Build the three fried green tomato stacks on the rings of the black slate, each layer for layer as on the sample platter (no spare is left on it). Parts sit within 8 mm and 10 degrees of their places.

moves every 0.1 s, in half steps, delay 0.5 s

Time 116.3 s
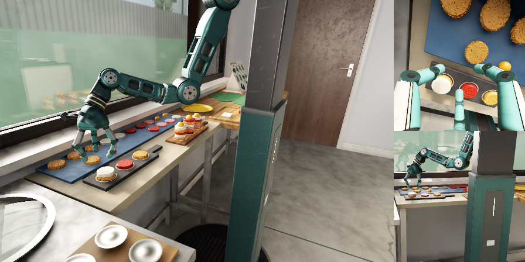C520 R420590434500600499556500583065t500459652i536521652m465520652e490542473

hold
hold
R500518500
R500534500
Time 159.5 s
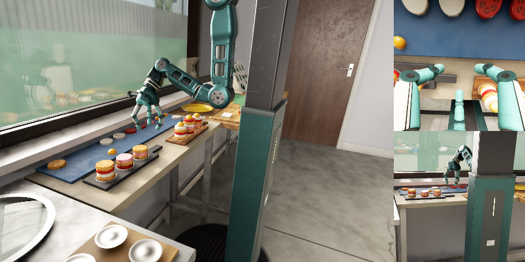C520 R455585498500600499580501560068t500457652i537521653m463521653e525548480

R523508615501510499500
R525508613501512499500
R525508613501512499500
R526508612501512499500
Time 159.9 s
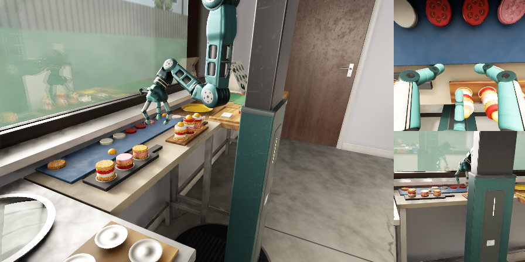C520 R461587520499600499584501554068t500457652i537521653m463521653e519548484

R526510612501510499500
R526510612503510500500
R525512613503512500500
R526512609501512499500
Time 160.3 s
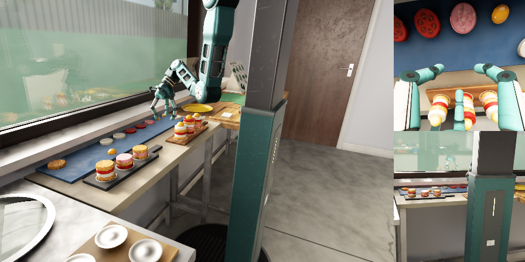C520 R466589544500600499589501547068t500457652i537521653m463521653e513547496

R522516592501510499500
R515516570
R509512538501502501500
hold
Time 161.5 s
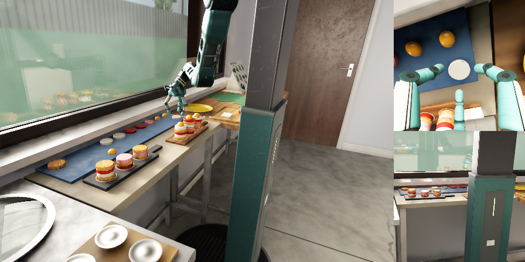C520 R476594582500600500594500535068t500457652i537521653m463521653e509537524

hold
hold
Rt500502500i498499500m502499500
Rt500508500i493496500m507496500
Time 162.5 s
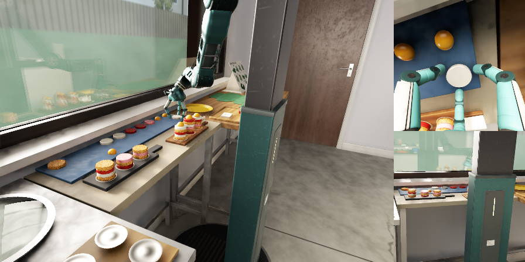C520 R476600582500600500594500535058t500463652i532518653m468519653e509537525

R497476495
R489466477500496500500
R482462454500492500500
R469470424499490499500
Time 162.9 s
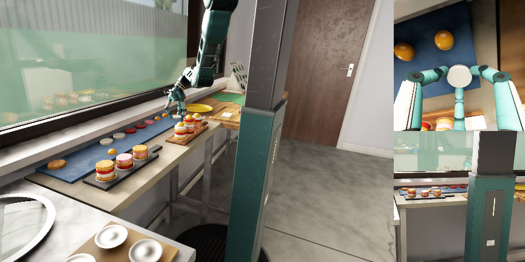C520 R476600582500600500594500535048t500467652i528516652m472516652e509537524

R461482403499492499500
R456492391500492500500
R456494391500490500500
R456494391500490500500
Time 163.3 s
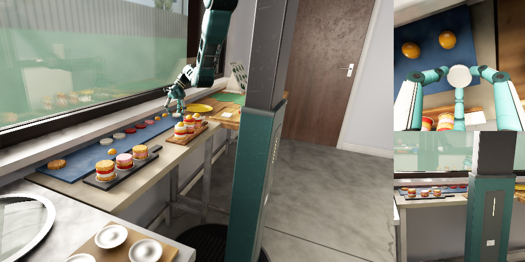C520 R474595579500600500593500537048t500468652i528516652m472516652e509539521

R454494392499492501500
R454494392499492501500
R456494391497490500500
R456496391499490499500
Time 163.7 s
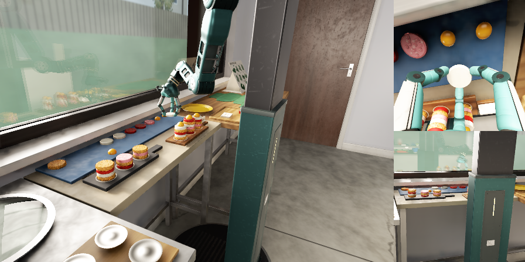C520 R466592559500600500590500543048t500468652i528516652m472516652e509544505

R457496392499492501500
R456494393499492501500
R456494393499492501500
R456494391499490501500
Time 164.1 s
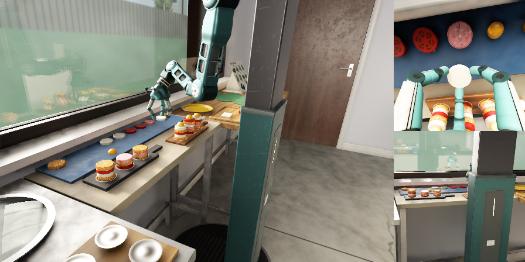C520 R456590537500600501588500548048t500468652i528516652m472516652e511547493

R458494390499490501500
R458494390499490501500
R461494390499492501500
R465494389497492500500
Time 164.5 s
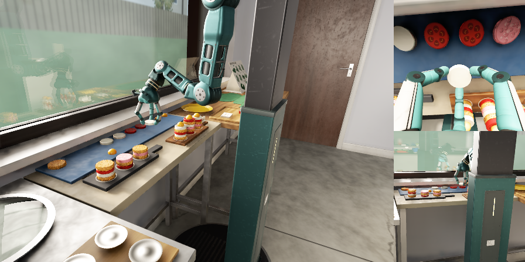C520 R447589515500600500584499554048t500468652i528516652m472516652e514548487

R470492387497492500500
R474492385499490501500
R482492385499490501500
R495492386500492500500
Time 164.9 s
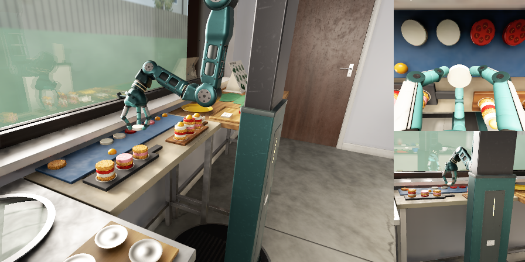C520 R438588493500600501580500559048t500468652i528516652m472516652e513548485

R512490387500492500500
R536490393499490501500
R556492405497490500500t500506498i493495498m505496499
R559502424i493495498m505496499
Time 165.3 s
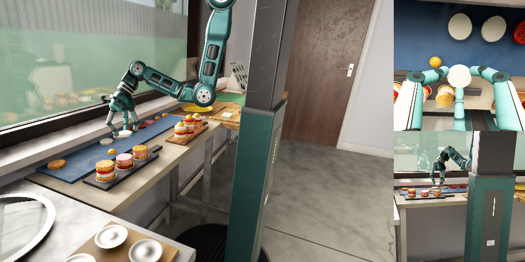C520 R432587469500600500576500564048t500468652i528516652m472516652e508547482

R546512445499496499500i493495498m505496499
R527522470i493495498m506496499
R509528490i493495498m506496499
R500526500i493495497m506496498
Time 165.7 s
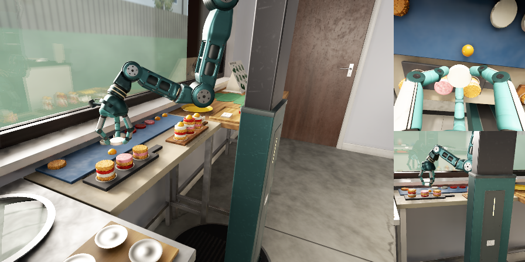C520 R436585447500600501572500569048t500468652i528516652m472516652e509547479

R499520501i493494498m506496498
R500510500499500501500i493494498m506496498
Ri494495498m506496498
R500500500i493494497m506496498
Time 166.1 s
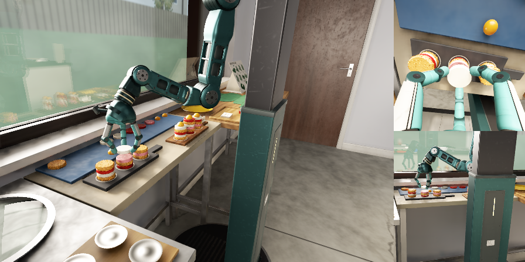C520 R444588437500600500570500571047t500468652i528516652m472516652e512548479

Ri493494497m506496498
Rt500504498i495496498m504497498
Rt500501500i498499500m501499500
R500500500500502500500t500499500i501500500m499500500
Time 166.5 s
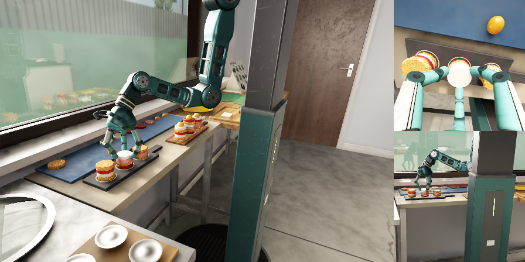C520 R444591437500600500570500571047t500468652i528516652m472516652e513548480

Rt500499500i501501500m499501500
R500500500500502500500t500498500i502501500m498501500
R500498500t500498500i502501500m498501500
R499492501500502500500t500494500i505503500m495503500
R499478507t500492500i507504500m493504500
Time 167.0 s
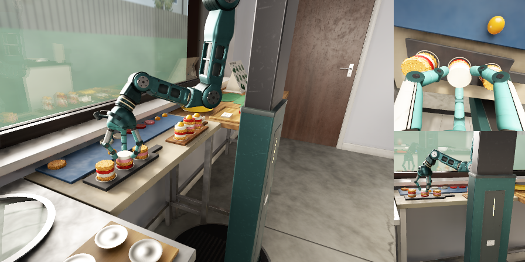C520 R444591437500600499571500571049t500467652i528516653m472516653e513548480

R497464516
R491466543500502500500
R483478573501506499500
R481494596501506499500
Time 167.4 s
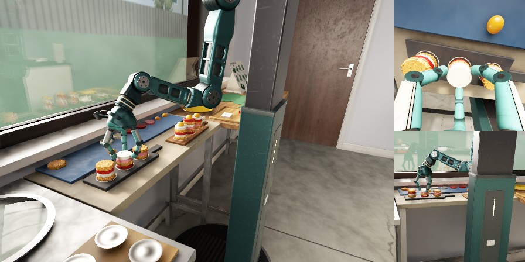C520 R444591437500600499571500570055t500464652i531518653m469518653e513548480

R477504603500506500500
R478510606500506500500
R479512605501506501500
R479512605503504500500
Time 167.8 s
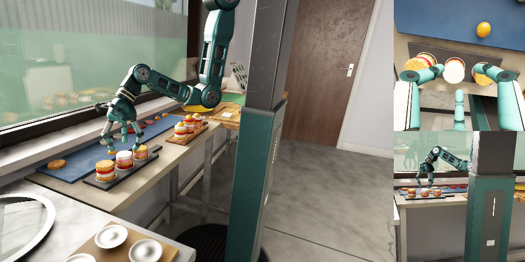C520 R442585445500600500573500568068t500458652i537521653m464521653e513548481

R478512606503506500500
R476512608
R478512606500506500500
R478510606500506500500
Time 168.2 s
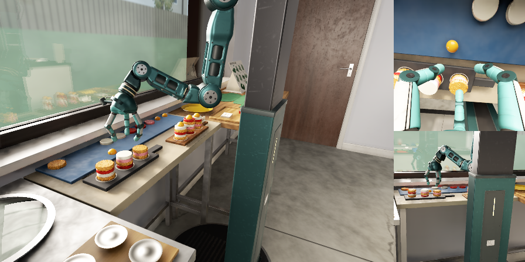C520 R438586467500600499576501565068t500457652i537521653m463521653e514548483

R478510606501506501500
R478512606503506500500
R479516602501506499500
R481520585
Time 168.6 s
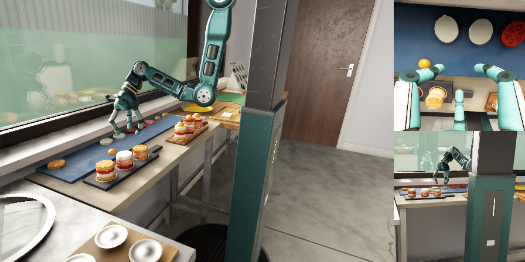C520 R434589488500600499578500563068t500457652i537521653m463521653e510547485

R487522563501502501500
R493514534501502501500
hold
hold
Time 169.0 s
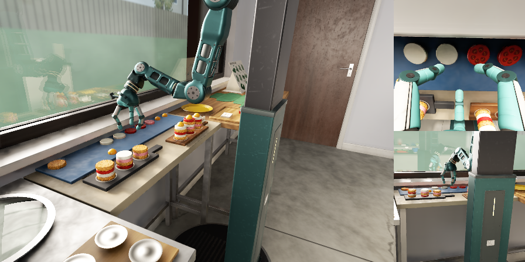C520 R429591510500600499581500559068t500457652i537521653m463521653e502546492

hold
R500514500
R500530500
R500534500
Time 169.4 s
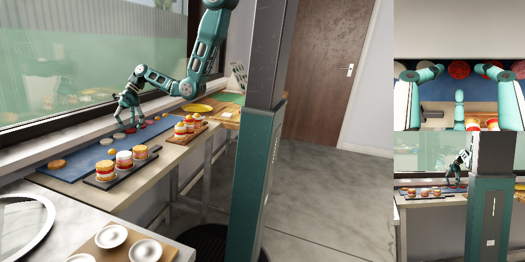C520 R428594519500600499581500558068t500457652i537521653m463521653e498544496

R500526500
R500514500
hold
hold
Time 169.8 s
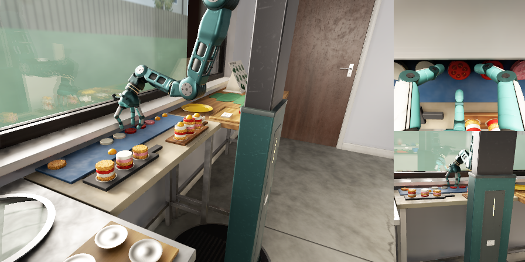C520 R428597519500600500582500558068t500457652i537521653m463521653e499544496

R500500500500498500500t500502500i498499500m503499500
Rt500508500i493496500m507496500
Rt500512500i490494500m510494500
R500500500500502500500t500512500i490494500m510494500
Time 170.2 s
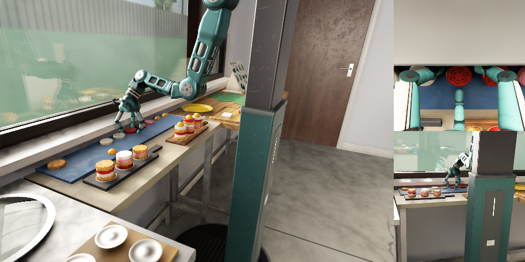C520 R428600519500600500582500558068t500457652i537521653m463521653e499545496

Rt500503500i495497499m505497499
R501500499500502500500t500504498i492495497m506497497
R499500499
Rt500508498i489494497m507496498
R503488500m506497499
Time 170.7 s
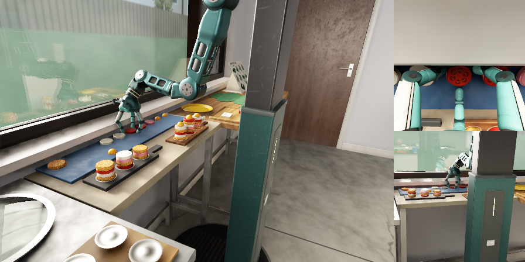C520 R428600519500600500581500559053t500466652i531518653m470517653e499545496

R510476495500498500500
R518462492
R523456486
R521466470
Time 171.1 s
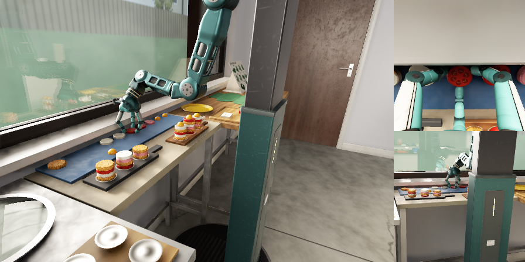C520 R427600519500600500582500558048t500467652i530517652m474515651e499545495

R515482447499498499500
R515490423500496500500
R519490407500496500500
R524488398500496500500
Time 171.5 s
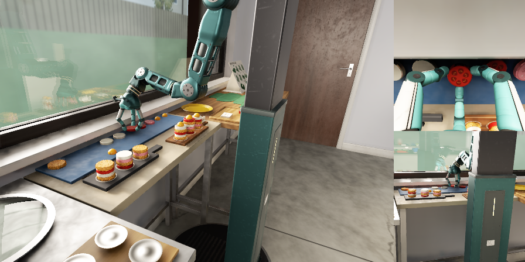C520 R430595518500600500581500558047t500468652i529517652m474515652e501545494

R525486397499496499500
R528488399499496499500
R530488401500496500500
R536486403500496500500
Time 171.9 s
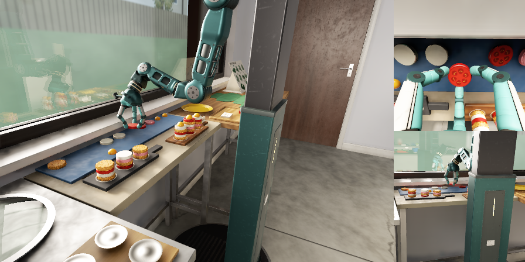C520 R433591505500600500580500560046t500468652i528516652m474515652e508547488

R540484404
R549486409497496500500
R555488415
R550496429499496499500
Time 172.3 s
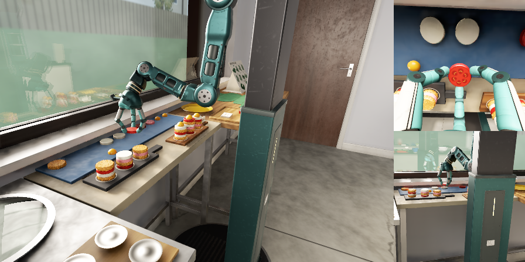C520 R439588484500600500579500562045t500469652i528516652m474515652e516548484

R537506447
R520520472
R507528490
R500528500
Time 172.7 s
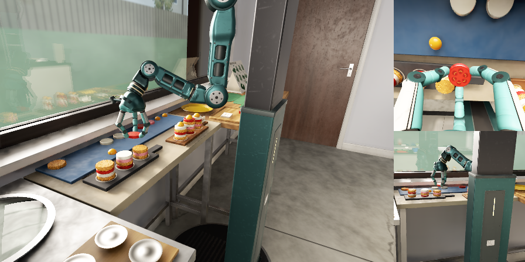C520 R447585465500600500577500564045t500469652i528516652m474515652e524548484

R500520500499500501500
R501510501
hold
hold
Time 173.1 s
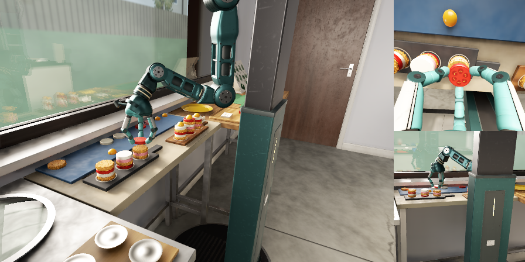C520 R454587456500600500576500565045t500469652i527516652m474515652e528548486

Rt500503499i496498499m503498499
R500500500500502500500t500499500i500500501m501500500
Ri501501500m499501500
R500500500500502500500t500498500i501501500m498501500
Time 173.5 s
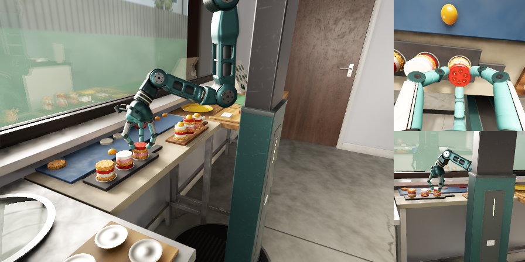C520 R454591456500600500576500565045t500469652i527516652m474515652e529548486

R500498500500502500500t500498500i502501499m498501500
R499492501t500497500i502501500m497502500
R495476503t500492500i507504500m492504500
R488462508t500492500i507504500m491505500
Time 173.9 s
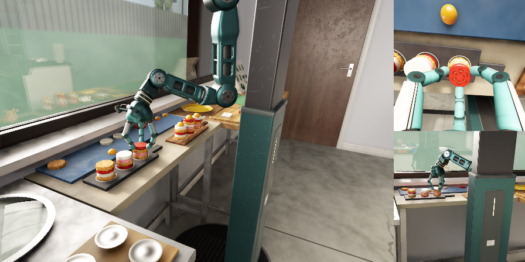C520 R454591456500600500577500564047t500468652i528516653m474515652e529547486

R462466525500502500500
R434480543501504499500t500497500
R412496556501504499500
R404506562500504500500
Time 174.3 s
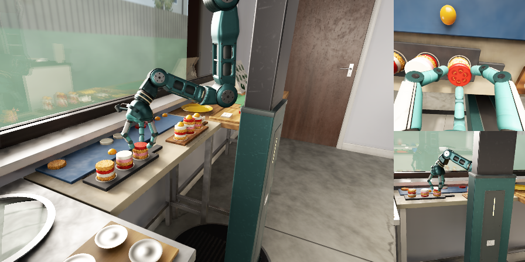C520 R453589456500600500577500563054t500464652i531518653m470517652e528548486

R403512564500504500500
R404514565501504501500
R406516563501504501500
R410522559501504501500
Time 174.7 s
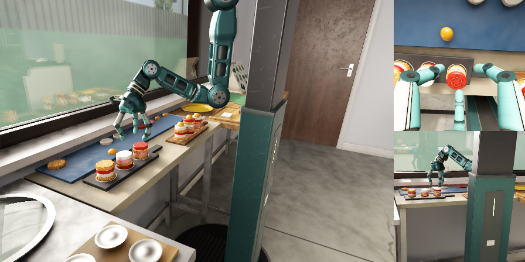C520 R442584464500600500579500562068t500458652i537521653m463521652e517548483

R430534545
R455542529500502503500
R481532515
hold
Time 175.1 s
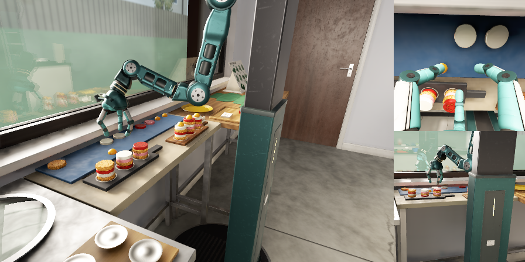C520 R422587477501600500580500560068t500458652i537521653m463521652e500546484

hold
R501498499500500500500
hold
R499502499
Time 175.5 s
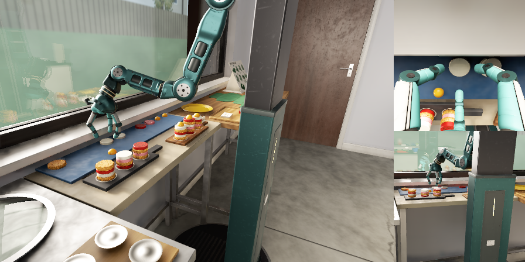C520 R412594484500600500581500558068t500458652i537521653m463521652e491543487

R499516499
R500528500
R500530500
R500524500
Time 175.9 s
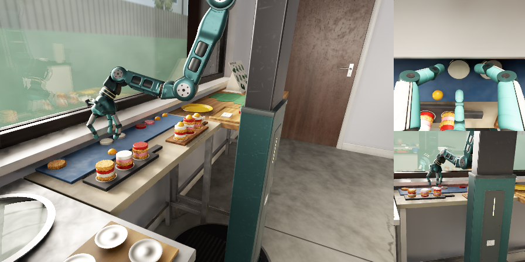C520 R412594484500600500581500558068t500458652i537521653m463521652e492543487

R500514500
hold
hold
hold
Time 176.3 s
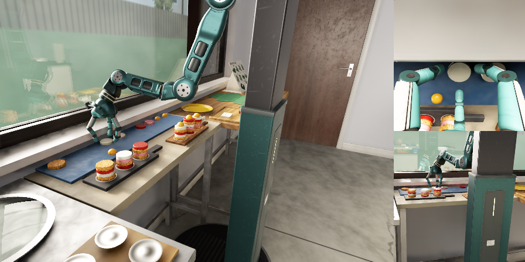C520 R412598484500600500581500558068t500458652i537521653m463521652e492543487

Rt500506500i495497500m504498500
Rt500511500i490494500m509495500
Rt500512500i489494500m510494500
Rt500505500i494497500m510495500
R500500500500502500500i498499499m501500500
Rt500504498i494496497m502499499
